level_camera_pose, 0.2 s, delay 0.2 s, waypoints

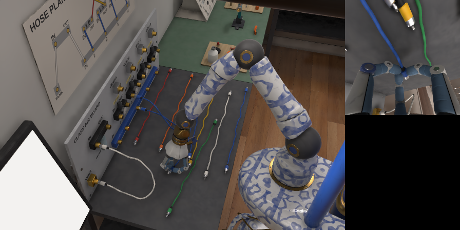R -17 1190 831, -21 96 -21, 18 -17 -97, 8, tips 0 -11 130, 8 12 131, -9 -3 129. Base. Camera 2029, -1 72 69, 100 1 0
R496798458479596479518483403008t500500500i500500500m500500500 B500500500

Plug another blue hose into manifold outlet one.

R495790457480596479519483403000t500507495i489486489m513502492
